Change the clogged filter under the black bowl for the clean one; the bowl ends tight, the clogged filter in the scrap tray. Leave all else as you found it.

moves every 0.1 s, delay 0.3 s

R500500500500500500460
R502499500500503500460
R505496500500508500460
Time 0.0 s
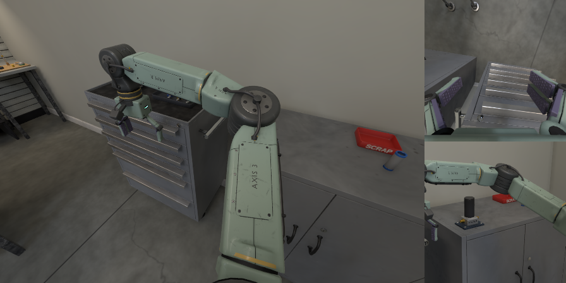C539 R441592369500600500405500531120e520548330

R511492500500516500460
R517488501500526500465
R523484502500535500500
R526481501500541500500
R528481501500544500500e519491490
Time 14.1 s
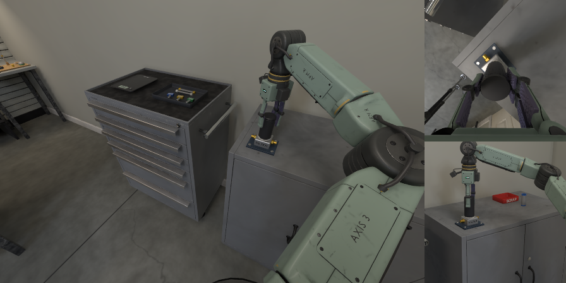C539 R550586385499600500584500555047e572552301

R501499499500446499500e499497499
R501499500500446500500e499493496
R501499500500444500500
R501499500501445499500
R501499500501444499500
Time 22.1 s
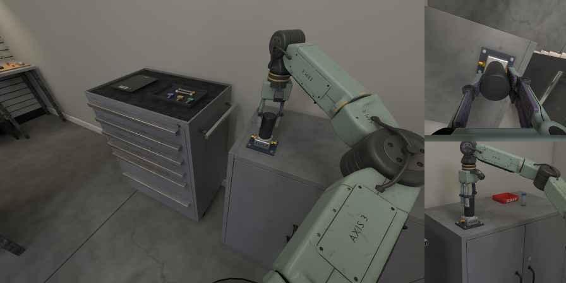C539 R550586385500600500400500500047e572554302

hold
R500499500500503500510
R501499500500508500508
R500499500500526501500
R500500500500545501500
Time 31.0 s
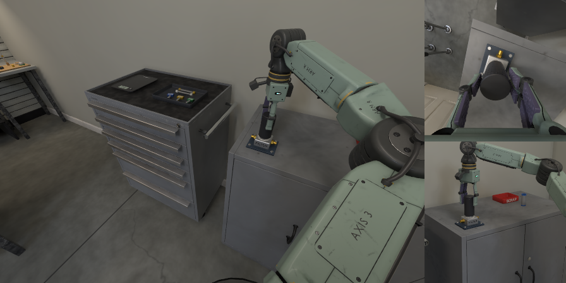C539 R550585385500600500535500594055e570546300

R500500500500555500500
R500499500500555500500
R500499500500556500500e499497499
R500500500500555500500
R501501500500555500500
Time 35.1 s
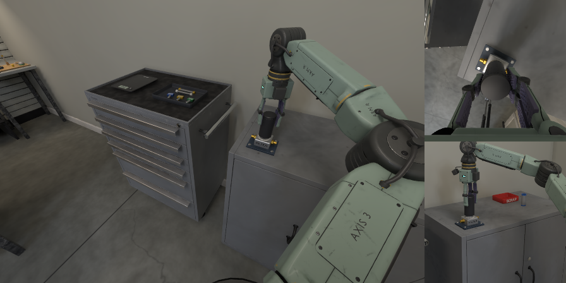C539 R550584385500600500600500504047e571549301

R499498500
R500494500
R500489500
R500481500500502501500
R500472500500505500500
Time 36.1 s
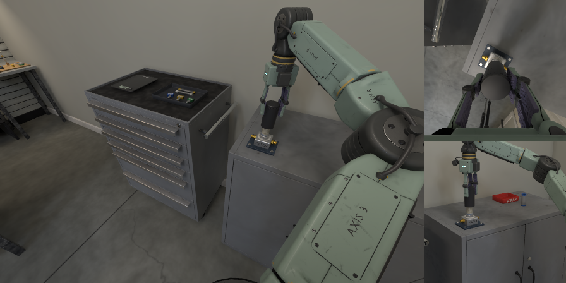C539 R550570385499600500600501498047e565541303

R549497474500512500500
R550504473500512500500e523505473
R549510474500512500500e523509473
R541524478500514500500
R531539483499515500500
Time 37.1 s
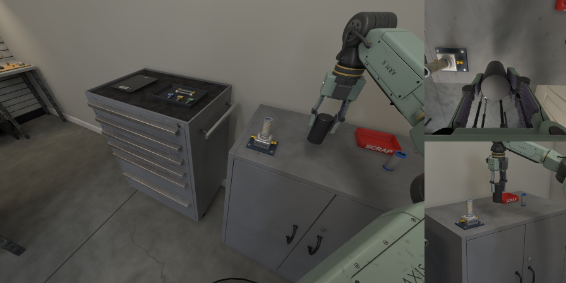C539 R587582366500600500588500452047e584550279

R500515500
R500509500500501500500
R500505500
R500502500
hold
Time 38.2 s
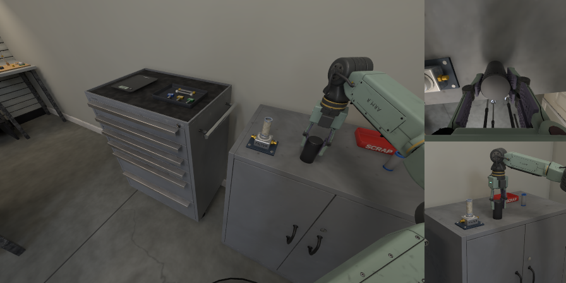C539 R587598366500600500583500444049e587556277

hold
R500497500
R500491500
R500481500
R500469500
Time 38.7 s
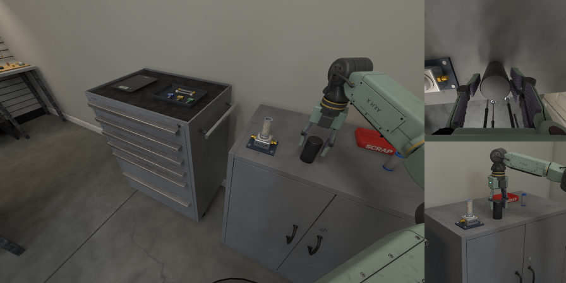C539 R587598365500600500583500444060e587556277

R497459501505498498500
R491453503515495493500
R479460507521494489500
R463475512523493488500e505494474
R451490516522493489500
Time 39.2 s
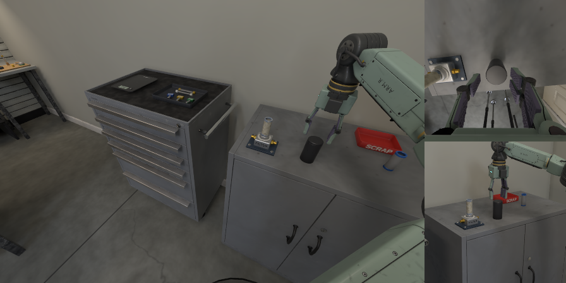C539 R585580366504599510585502447060e585548274

R447497517521493490500e504503489
R446500517522493490500e507516499
R447505518522493490500e506520508
R461514519521493491500
R480525518519493491500
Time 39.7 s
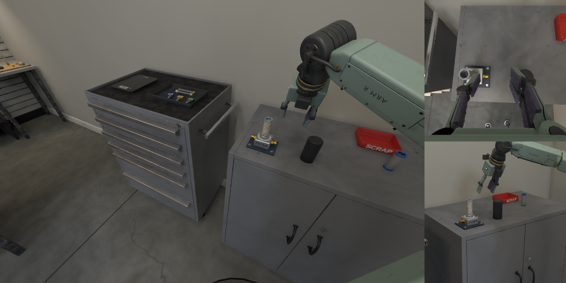C539 R560573374521583551591502459060e588548267

R495529514515495493500
R501526511509497497500
R503521510504498499500
R504518510
R504515508
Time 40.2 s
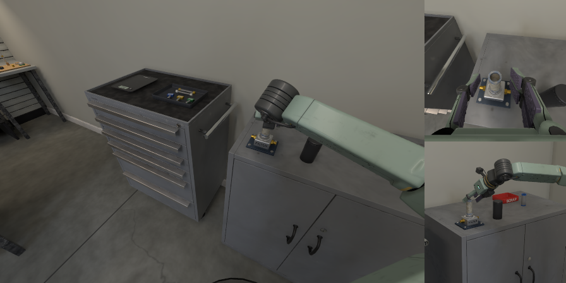C539 R549584382524561575595500469060e591559267

R503510505
R501505503
R500502501
hold
hold
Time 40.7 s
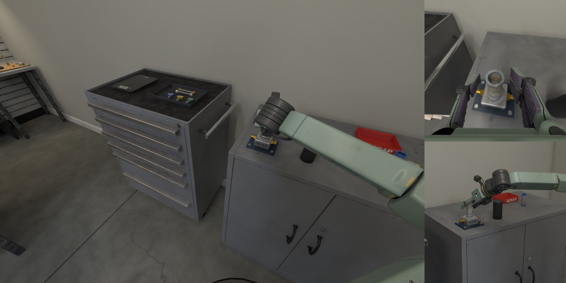C539 R550591386524560576595500470060e592563269

R500500500500500500461
R500500500
hold
hold
hold
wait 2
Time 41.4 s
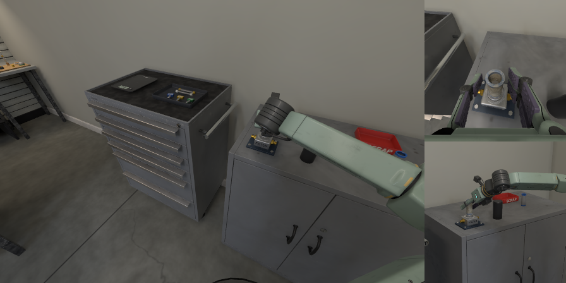C539 R550591386524560576595500470044e592563269

hold
hold
R500500500500500500494
R500497500
R500491500
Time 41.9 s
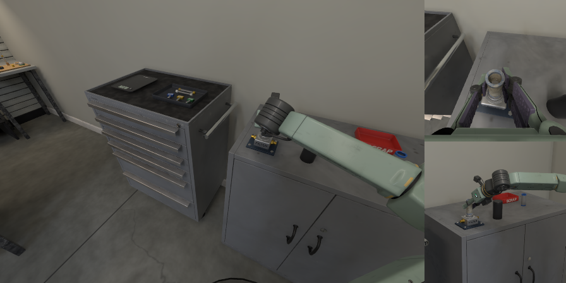C539 R550591386524560576595500470026e592563269

R500482500
R500474500
R504470500500501500500
R512472500500502500500
R527481500500505500500
R543492501500508500500
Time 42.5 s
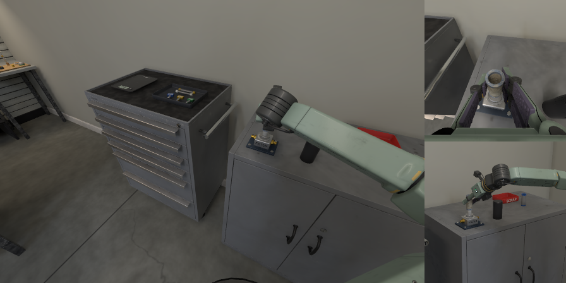C539 R551582386524560576595500470026e591558269

R554498501500510500500
R558500500500510500500e503501487
R559500500500510499500
R560500500501511499500
R560500501501511500500
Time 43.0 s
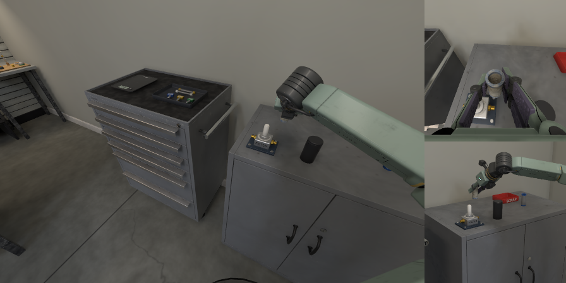C539 R571575387533561572591501458026e592557263

R561500500500511500500
R559500500500511499500
R559500500500511499500
R560500501500511499500
R560500501500511500500
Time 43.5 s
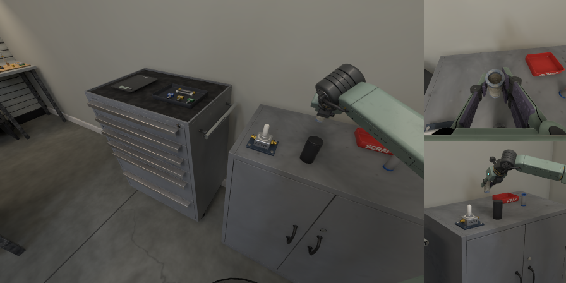C539 R604575387547561564581501441026e592559262

R559500501501511500500
R560500500501511499500
R559501500500511499500
R559503501500511499500
R552513501500510499500
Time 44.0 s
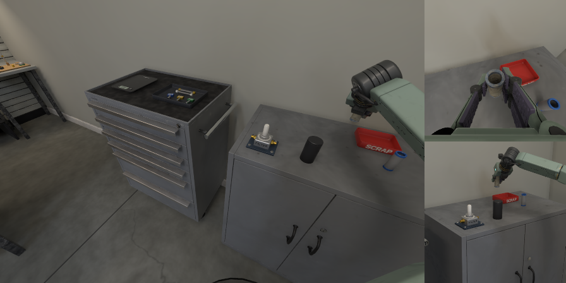C539 R636575388558561553567501426026e591560269

R543527501501508499500
R527533501501505499500
R513532501
R502522501
R499513500
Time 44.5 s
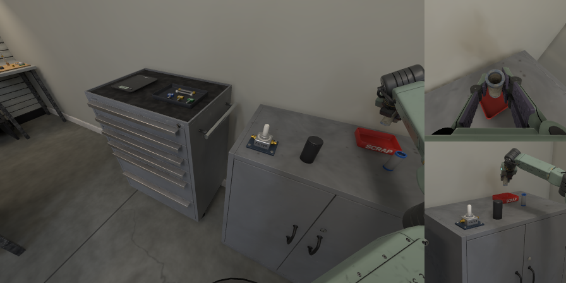C539 R664584388567561543553501415026e588566280

R499506501500500500500
hold
hold
R500500500
hold
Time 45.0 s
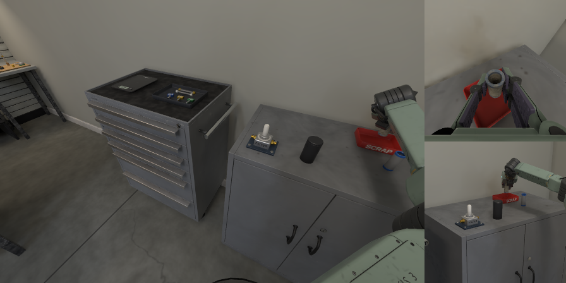C539 R666592388568560542553500415026e589569280

R500503500
R500508500
R500514500
R500520500
R500520500
R500516500
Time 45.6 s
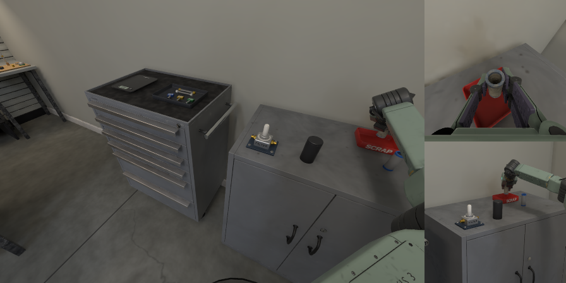C539 R666596388568560542553500415026e589571280

R500510500
R500507500
R500505499
hold
hold
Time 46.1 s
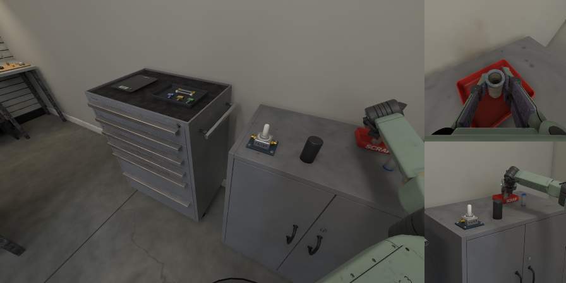C539 R666603388568560542553500415026e590575279

hold
R500501500500500500530
hold
hold
hold
hold
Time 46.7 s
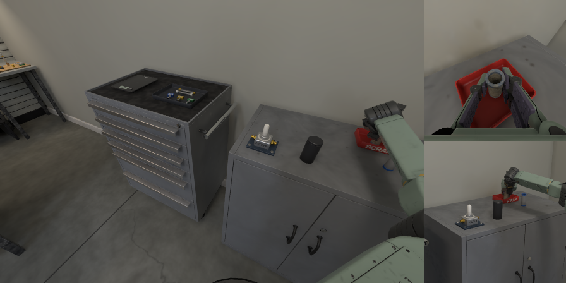C539 R665604388568560542553500415031e590575278

hold
hold
hold
R499498499
R497493498
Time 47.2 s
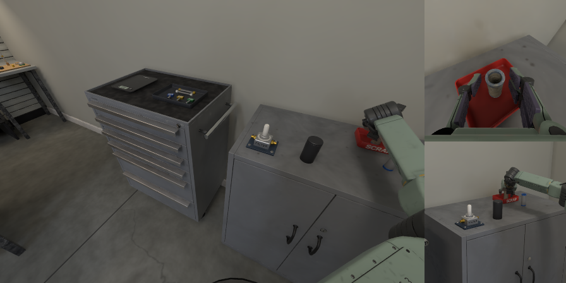C539 R666604388568560542553500415056e590575278

R492483495
R486471492
R481464486
R479463477499498501500
R479473466499497501500
R480490453499497501500
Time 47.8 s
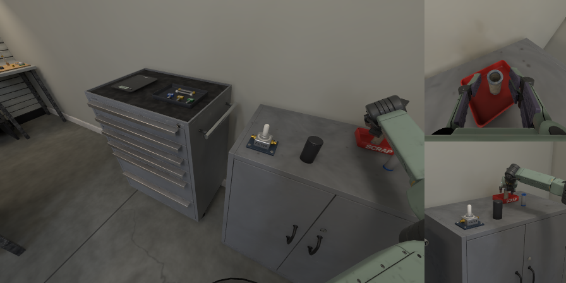C539 R661594385568560542553500415056e592569272

R483504448499497502500e506499442
R486509450499497502500e502501445
R488507458499497501500
R490505468
R494504479
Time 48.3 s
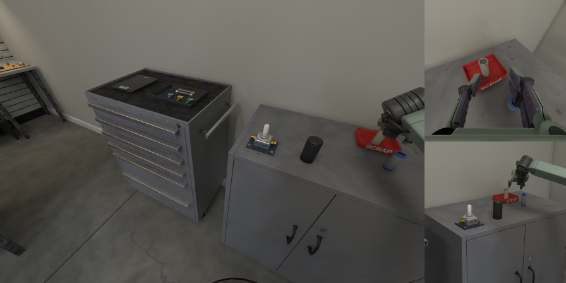C539 R650586363565561545557500418056e595565245

R497503488
R499502495499499501500
hold
R500500500
hold
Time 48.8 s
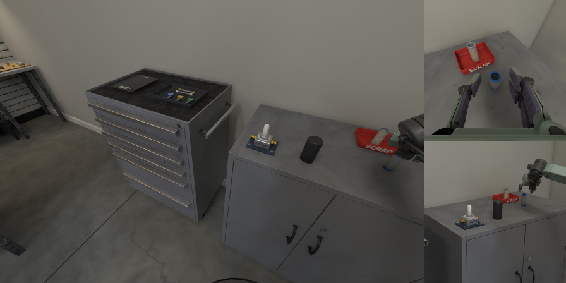C539 R647588350564562546559500419056e594566233

hold
R502506502500500500494
R506512504
R510521508
R513528510
R513529510
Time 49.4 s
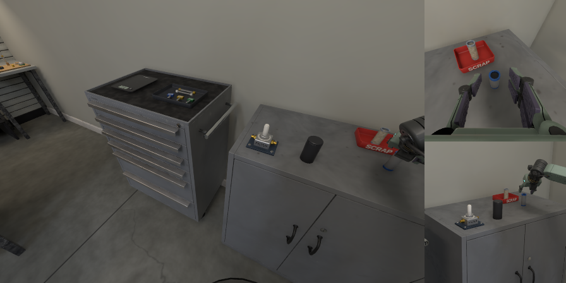C539 R648591350563562546559500419050e594568234

R511523508
R507514505
R503509503
R501503501
hold
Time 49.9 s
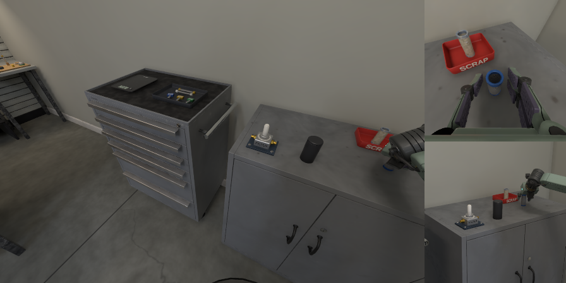C539 R654603355563563546559499419050e596575239

hold
R500500500500500500471
hold
hold
hold
hold
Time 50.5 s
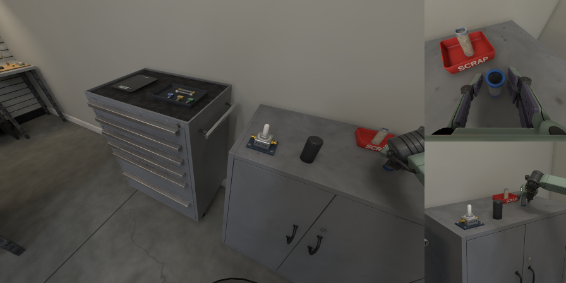C539 R654604355563562546559500419049e596575239

hold
hold
hold
R500496500500500500493
R500491500500500500504
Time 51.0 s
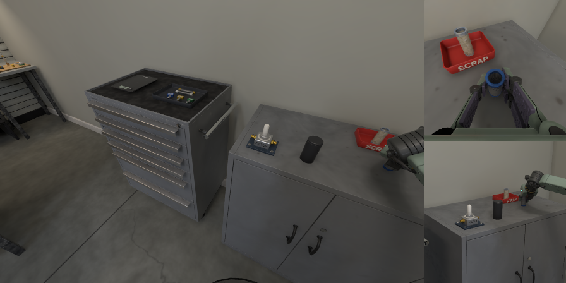C539 R654604355563562546559500419027e596575239

R500480500500499500500
R500468500500497500500
R498457500500494500500
R493450502500492501500
R480453506500491500500
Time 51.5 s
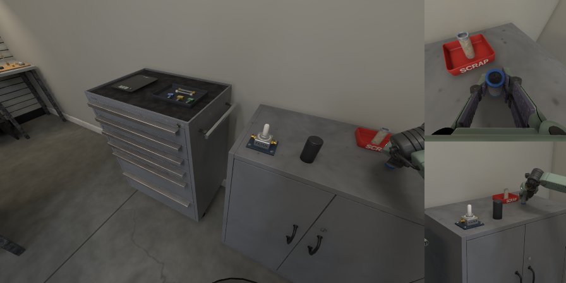C539 R654598355563562547560500420026e595571239

R463466512500490500500e496481498
R451480516501490500500
R447492517500492500500
R444499518500492500500
R444501519500492500500
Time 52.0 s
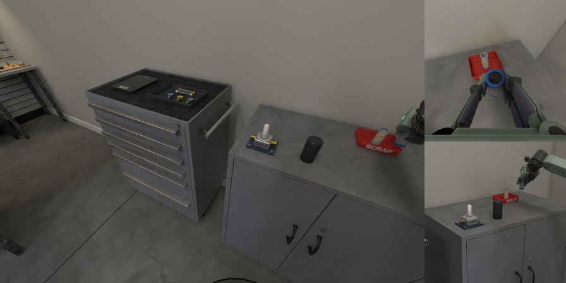C539 R642576359554562556572500431026e594561238

R445500518500492501500
R445500517500492501500
R443500517500491501500
R444501517500492500500
R444501518500492500500
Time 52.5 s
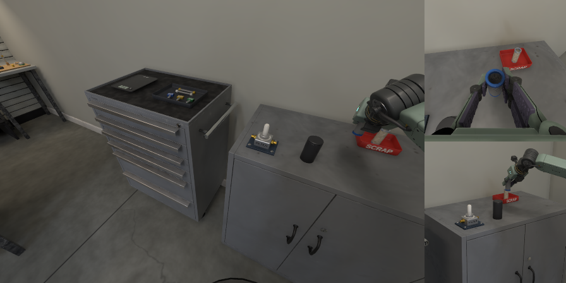C539 R612575368545562564581500442026e593559242

R445500518500492500500
R444499517500491501500
R443500517500491501500e495490526
R446500517500492500500
R449500516500493500500
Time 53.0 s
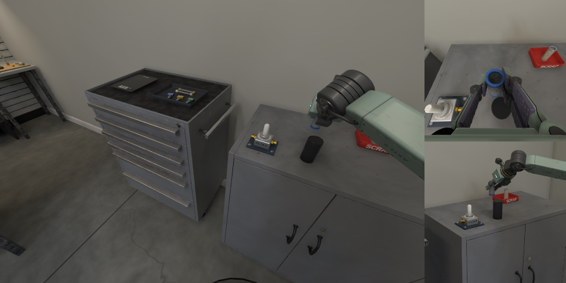C539 R581575377535562570589500455026e592555253

R456502513500494500500
R466504510500495500500
R479505506500496500500
R490505503
R497504501
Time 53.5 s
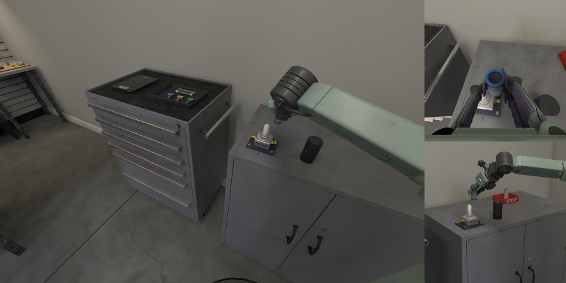C539 R555576385526562574594500467026e589552267

hold
hold
hold
R500504499
R500508499
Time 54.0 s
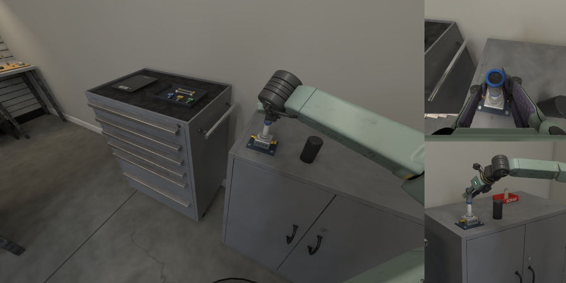C539 R551578386524562575595500469026e589552268

R500510499
R500512500
R500516500
R500519500
R500518500
R500515500
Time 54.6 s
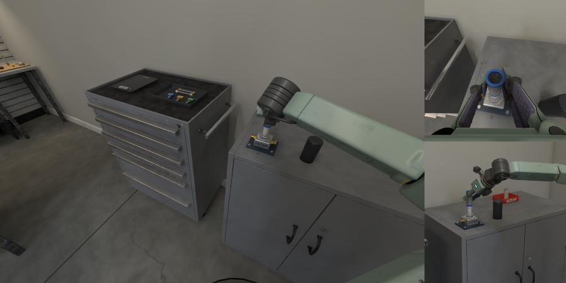C539 R551583386524562575595500469026e590555268

R500511500
R500508500
hold
hold
hold
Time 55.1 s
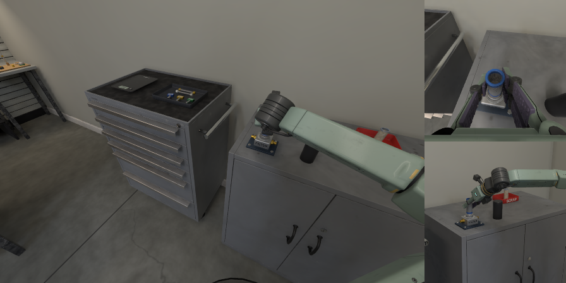C539 R551591386524562575595500469026e591559269

hold
R500501500500500500540
hold
hold
hold
hold
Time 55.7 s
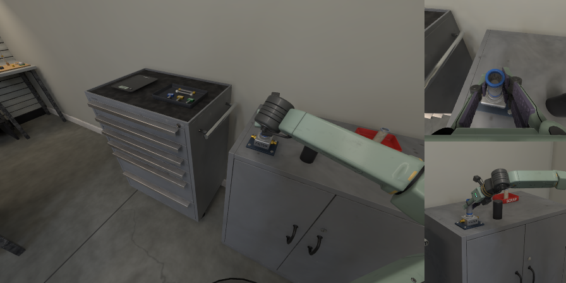C539 R551591386524562575595500469030e591559269

hold
hold
hold
R500496499
R499491498
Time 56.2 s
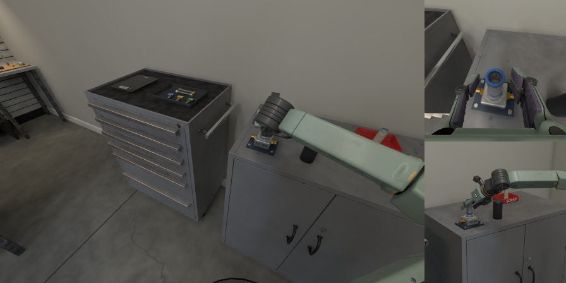C539 R551591386524562575595500469066e591559269

R498480495499500500500
R498467491498499500500
R504462488490496497500
R514466485479491494500e490475502
R527476482471486493500e494488507
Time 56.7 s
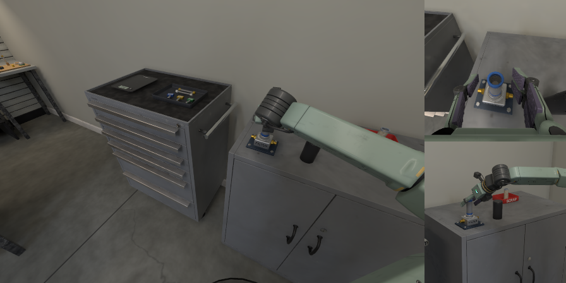C539 R550582384524563574595500470067e590555267

R542491479469483495500e497497507
R553500478470482498500e498499505
R557503478471481500500e497499508
R552507479473481502500e495497515
R543511482475481504500e493496519
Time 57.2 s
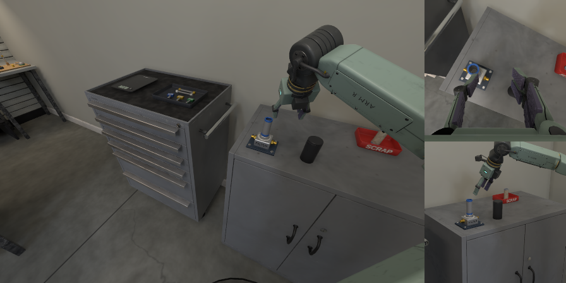C539 R567572374516589542598483500066e587548268

R532516487478482504500
R515521493483486504500
R504521497489491503500
R501515500495496501500
R501507500
